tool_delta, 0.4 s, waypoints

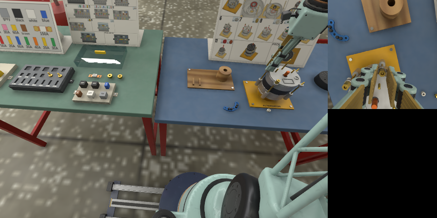R 498 466 532, 0 100 0, 44 0 90, 20. Base. Camera 1443, 0 85 53, 100 0 0

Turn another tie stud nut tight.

R501500500501500422500 B500500500
